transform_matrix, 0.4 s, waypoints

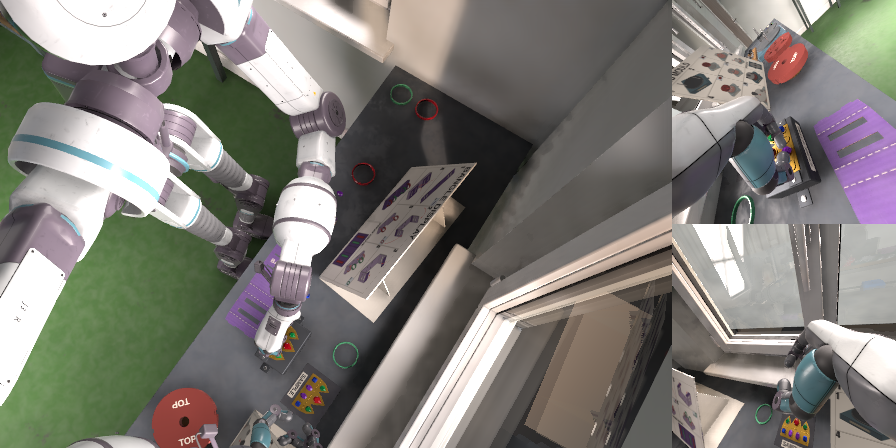R 461 -497 305, 19 68 -71, 97 -26 0, 12, tips 24 35 133, 26 81 135, 9 54 93. L 343 -345 49, 15 -3 -99, 20 98 1, 1, tips 25 -41 134, 28 -69 136, 9 -55 85. Camera 513 -391 1420, -9 26 -96, 96 29 -1
right matrix: 0.183 0.965 0.186 0.461 0.683 -0.261 0.683 -0.497 0.707 0.002 -0.707 0.305; gripper: 0.012; thumb: 0.024 0.035 0.133; index: 0.026 0.081 0.135; middle: 0.009 0.054 0.093
left matrix: -0.967 0.202 0.153 0.343 0.201 0.979 -0.026 -0.345 -0.155 0.006 -0.988 0.049; gripper: 0.001; thumb: 0.025 -0.041 0.134; index: 0.028 -0.069 0.136; middle: 0.009 -0.055 0.085

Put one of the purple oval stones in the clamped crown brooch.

right matrix: 0.183 0.965 0.186 0.461 0.683 -0.261 0.683 -0.497 0.708 0.002 -0.707 0.306; thumb: 0.024 0.036 0.133; index: 0.026 0.081 0.136
left matrix: -0.967 0.202 0.154 0.343 0.201 0.979 -0.027 -0.345 -0.156 0.005 -0.988 0.049; gripper: 0.014; thumb: 0.025 -0.034 0.133; index: 0.027 -0.082 0.135; middle: 0.009 -0.054 0.091
